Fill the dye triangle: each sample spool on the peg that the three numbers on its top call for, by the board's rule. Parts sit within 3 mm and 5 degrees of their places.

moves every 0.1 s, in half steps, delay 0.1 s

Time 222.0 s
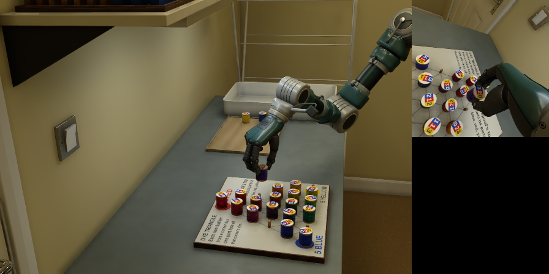C521 R537637551496600498416495446025t515527624i524567626m506567625r490543556l478542551e606625624

R510506393500484500500
R510512410498484501500
R507520440498486501500
R505522466498490501500
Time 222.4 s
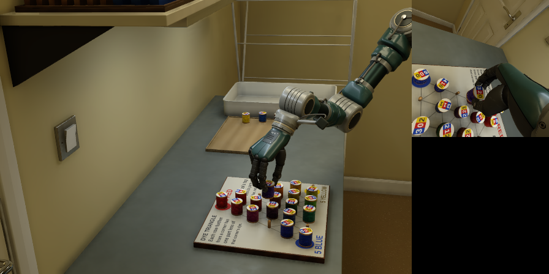C521 R539639529496600497422495437025t515527624i524567626m506567625r490543556l478542551e605619610

R504514487
hold
hold
hold
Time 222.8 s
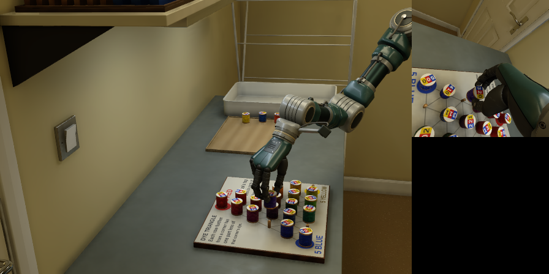C521 R539642525496600496425495434025t515527624i524567626m506567625r490543556l478542551e605618607

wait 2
R504500503
hold
R504498503
hold
R503498501t500513497m500496499
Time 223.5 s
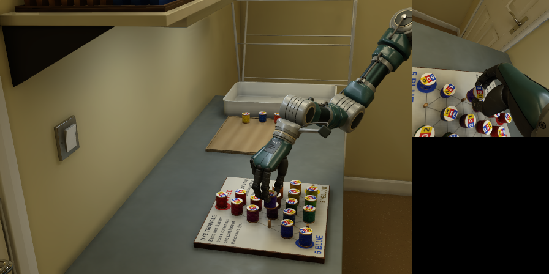C521 R539642525496600496425495434025t515527624i524567626m506567625r490543556l478542551e606618608

hold
R503502501
R502518499
R500538500
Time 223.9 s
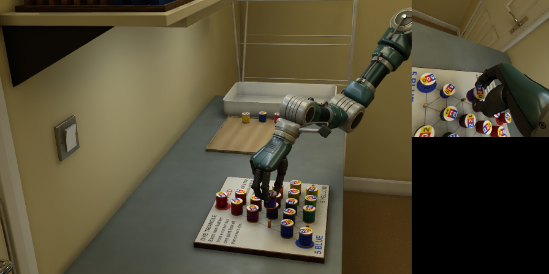C521 R539642525496600496425495434025t514527624i524567625m506568625r490543556l478542551e606619608

R502546499
R502544499
R502536499e496500509
R503534501501500502500e488496515
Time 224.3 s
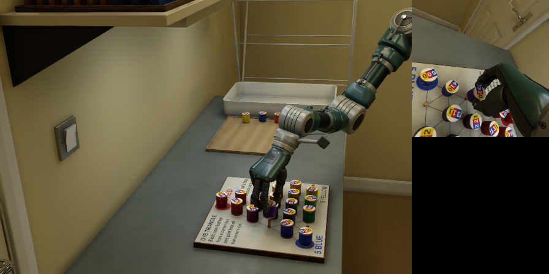C521 R539650525496600496425495434025t514527624i524567625m506568625r490543556l478542551e607620608

R502528504e489496513
R503524501
R504518500
R504512498t502513497i499492498
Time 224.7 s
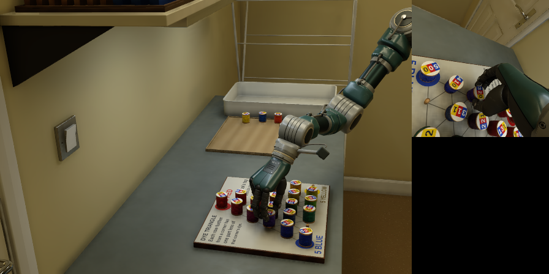C521 R539657525496600497425495434025t514527624i524567625m506568625r490543556l478542551e606620611

hold
hold
R503500501
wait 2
Rt502507499i499496499m500498500
R503500501500502500500t499500500i500499500m500499500
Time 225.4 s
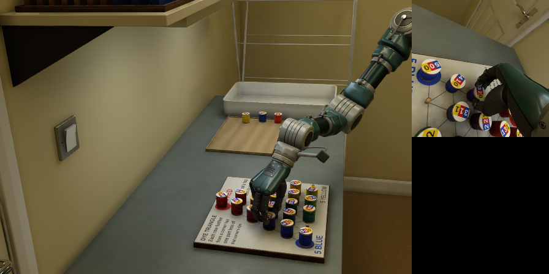C521 R539658525496600497425495434025t514527624i524567625m506568625r490543556l478542551e606620611

Rt500499500i500501500m500501500
R504498500500502500500t500499500i500502500m500502500
R503482501500502500500t500498500i500502500m500503500
R504458503t500497500i500503500m500503500
